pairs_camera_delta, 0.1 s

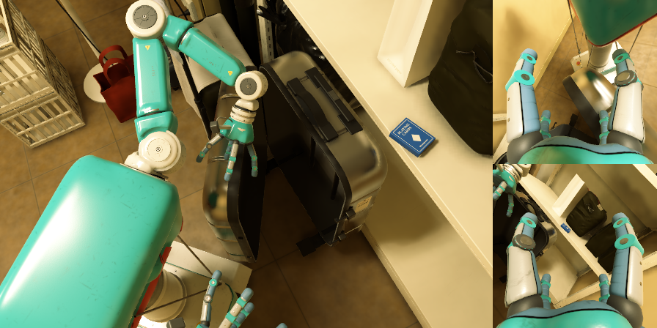R 3 244 721, 62 -70 35, 78 54 -31, 126, tips 0 -73 123, 72 0 123, 0 72 123, -72 0 123. L -48 4 1045, -29 90 32, -96 -25 -15, 126, tips 0 73 123, 73 0 123, 0 -73 123, -73 0 123. Camera 1724, -11 -44 -89

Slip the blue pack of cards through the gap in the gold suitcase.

R: position x=+0 y=+0 z=+0 | L: position x=+6 y=-2 z=-1 rotation rx=-0.1 ry=-0.5 rz=-0.9 grip=-6 thumb thumb_x=+0 thumb_y=-5 thumb_z=+2 index index_x=-8 index_y=+0 index_z=+3 middle middle_x=+0 middle_y=+8 middle_z=+3 ring ring_x=+10 ring_y=+0 ring_z=+3
